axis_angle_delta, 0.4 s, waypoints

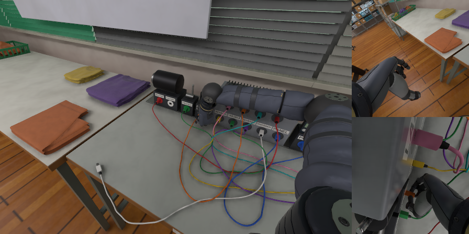R 591 -452 841, 84 -4 -54, -53 -22 -82, 1, tips 16 35 105, 18 58 109, 6 45 63, -10 43 56, -22 42 51. L 429 383 1091, 9 -24 -97, -94 -34 -1, 51, tips 15 -2 124, 15 -92 125, 6 -43 74, -10 -40 66, -21 -39 59. Base. Head -31 38. Camera 123 -42 1305, 68 -41 -61, -51 -86 0

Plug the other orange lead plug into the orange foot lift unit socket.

right position: 0.4 -1.2 0.0; rotation: -0.04 -0.05 -1.00 0.4; gripper: 0.0; thumb: 0.6 2.5 -1.7; index: 0.6 -2.6 -2.1; middle: 0.0 0.0 0.1; ring: 0.0 0.0 0.0; little: 0.1 -0.1 0.1
left position: 0.1 -0.2 0.1; rotation: 0.91 0.40 0.06 0.1; gripper: 5.1; thumb: 0.1 0.0 0.0; index: 0.0 0.0 0.0; middle: 0.0 0.0 0.0; ring: 0.0 0.0 -0.1; little: 0.0 0.0 0.0
base: 0.0 0.0 -0.1
